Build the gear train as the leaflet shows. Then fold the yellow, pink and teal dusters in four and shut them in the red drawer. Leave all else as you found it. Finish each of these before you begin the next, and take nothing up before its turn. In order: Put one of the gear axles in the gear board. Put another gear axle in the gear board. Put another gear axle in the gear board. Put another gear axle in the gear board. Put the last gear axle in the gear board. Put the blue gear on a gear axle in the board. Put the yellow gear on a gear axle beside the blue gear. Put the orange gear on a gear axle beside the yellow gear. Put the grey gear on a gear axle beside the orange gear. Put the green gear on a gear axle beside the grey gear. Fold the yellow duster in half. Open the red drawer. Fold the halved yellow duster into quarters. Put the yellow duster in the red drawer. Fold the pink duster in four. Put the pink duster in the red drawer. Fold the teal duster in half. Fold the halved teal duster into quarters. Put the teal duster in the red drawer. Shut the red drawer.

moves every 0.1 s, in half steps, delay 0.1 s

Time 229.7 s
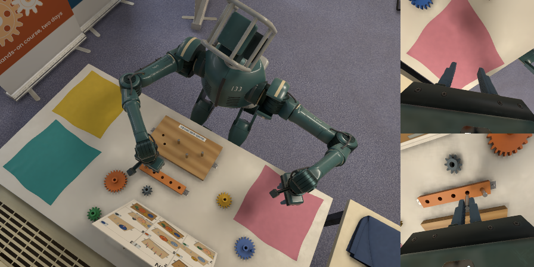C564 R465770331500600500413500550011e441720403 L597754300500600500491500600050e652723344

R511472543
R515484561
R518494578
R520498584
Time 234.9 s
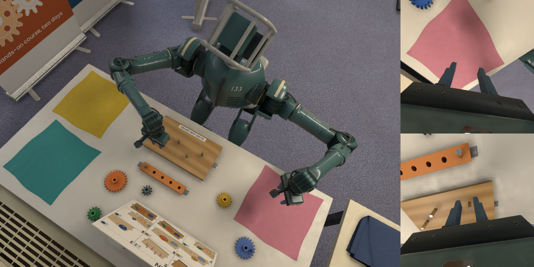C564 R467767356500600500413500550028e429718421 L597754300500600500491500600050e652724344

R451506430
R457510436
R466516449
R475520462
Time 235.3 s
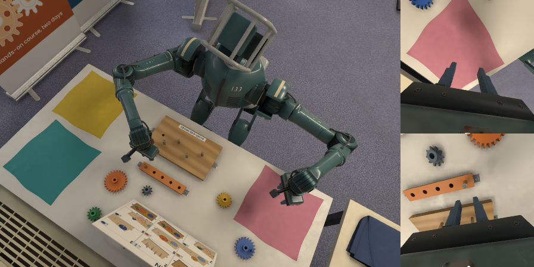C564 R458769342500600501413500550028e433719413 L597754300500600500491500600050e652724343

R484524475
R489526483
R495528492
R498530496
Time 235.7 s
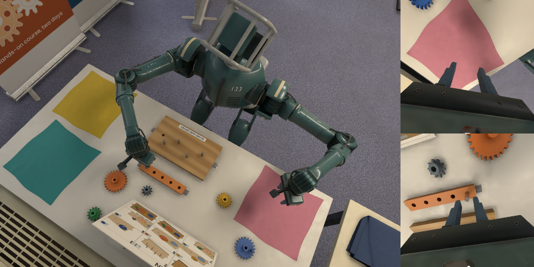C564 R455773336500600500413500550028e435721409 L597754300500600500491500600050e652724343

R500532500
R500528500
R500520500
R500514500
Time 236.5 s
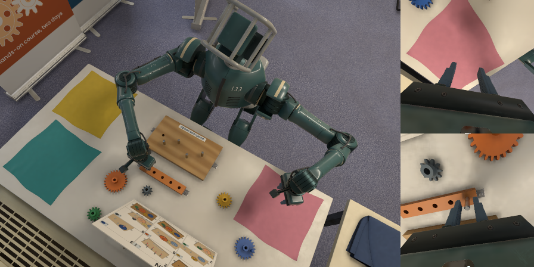C564 R455781336500600500413500550028e435725409 L597754300500600500491500600050e652724343

hold
hold
hold
hold
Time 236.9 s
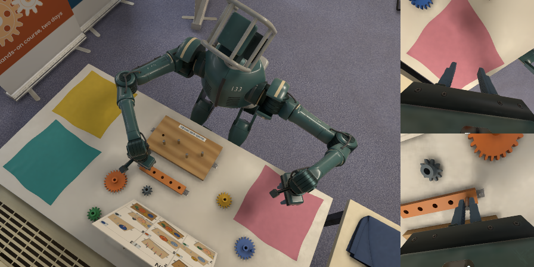C564 R455781336500600500413500550011e435725409 L597754300500600500491500600050e652724343

hold
R500494500
R500488500
R500480500
R500474500
R502468500
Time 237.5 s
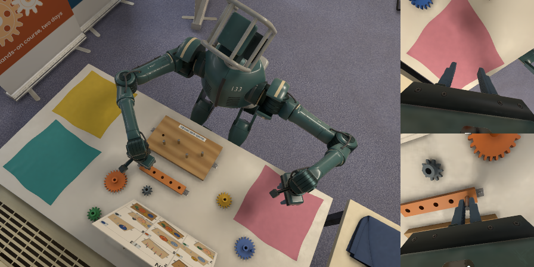C564 R455779336500600500413500550011e435724409 L597754300500600500491500600050e652724343

R502464500
R502460502
R502458506
R507458519
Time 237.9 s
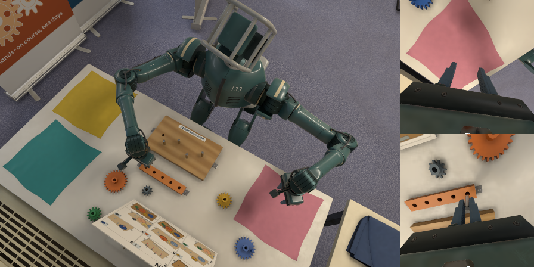C564 R455771336500600500413500550011e436721409 L597754300500600500491500600050e652724343

R513464535
R524476556
R528490572
R534498583
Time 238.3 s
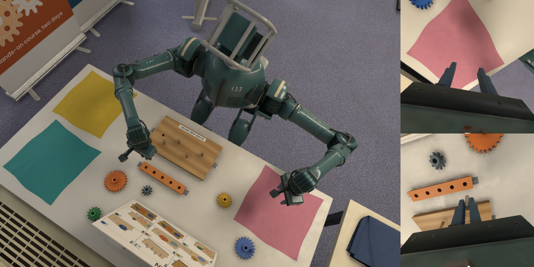C564 R458764343500600500413500550011e433718414 L597754300500600500491500600050e652724343

R535500587e474492556
R534500585
R534502583
R530508575
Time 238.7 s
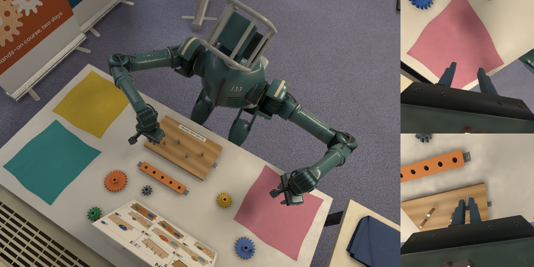C564 R465764361500600499413500550011e427717426 L597754300500600500491500600050e652724344

R527514562
R523522546
R516530531
R511532519
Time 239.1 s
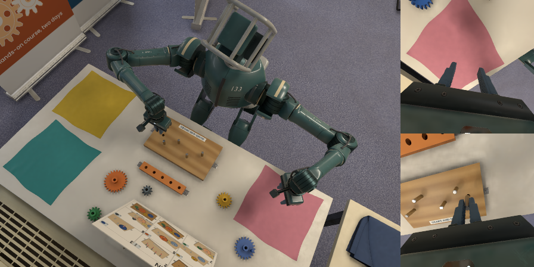C564 R470766375500600500413500550011e424718434 L597754300500600500491500600050e652724344

R505530508
R502528502
R500526500
R500518500
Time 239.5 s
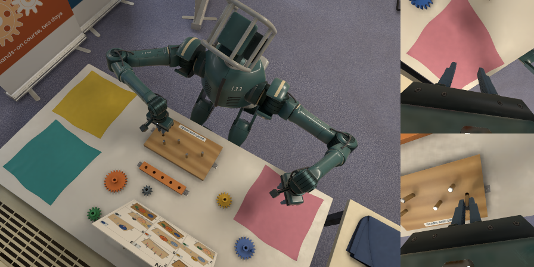C564 R472773377500600500413500550011e423721435 L597754300500600500491500600050e652724344

R500512500
hold
hold
hold
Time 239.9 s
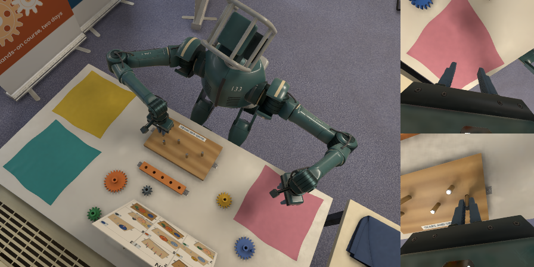C564 R472776377500600500413500550011e423722435 L597754300500600500491500600050e652724344

R500500500
R500504500
R500506500
R500508500
R500510500
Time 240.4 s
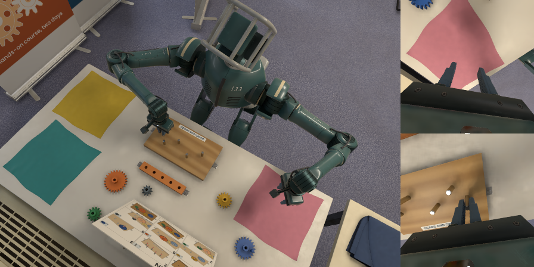C564 R472777377501600500413500550011e423723435 L597754300500600500491500600050e652724344

R500512500
R500512500500500502500
R500512500
R500510500
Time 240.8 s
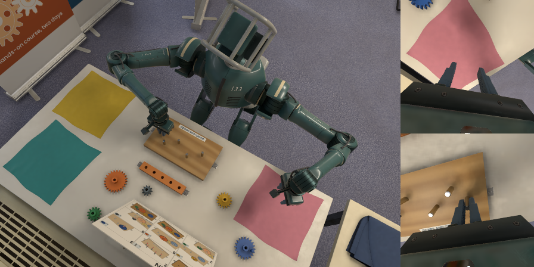C564 R472779377500600500413500550011e423724435 L597754300500600500491500600050e652724344

R500510500
R500510500
R500510500
R498510500
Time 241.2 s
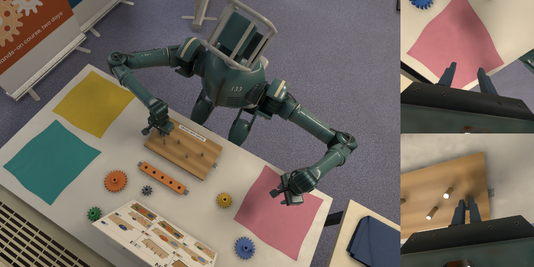C564 R472781377500600500413500550011e423725435 L597754300500600500491500600050e652724344

R498512500
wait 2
R498512500500500500517
hold
R500506498
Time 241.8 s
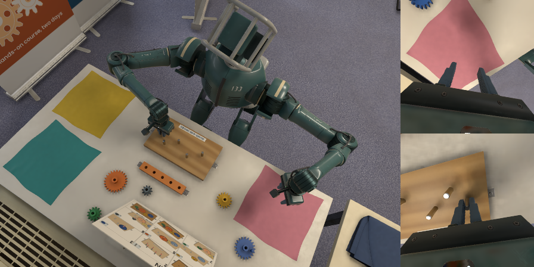C564 R472782377500600500413500550016e423725435 L597754300500600500491500600050e652724344

hold
hold
hold
R500498500 L498500498500496500500
R500496500 L494502494498492502500
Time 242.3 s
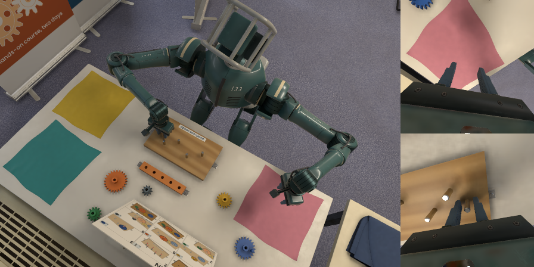C564 R472782377500600500413500550028e423725435 L597754300500600500491500600050e652724344

R500492500 L491504487496486502500
R500490500 L487504485494480504500
R500486500 L481504481492472505500
R500484500 L480504476490468505500
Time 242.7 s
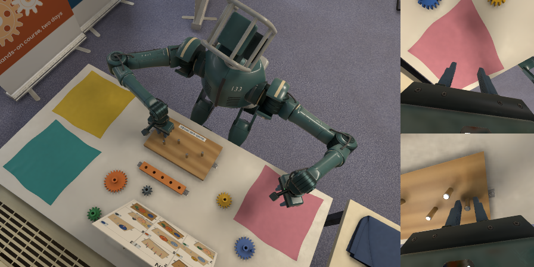C564 R472781377500600500413500550028e423725435 L595755297499600497481502598050e652723343

R500480500 L480506474490468505500
R500478500e502482500 L480506474490468505500
R498474500 L480506474490466505500
R496474500 L480506474490466505500
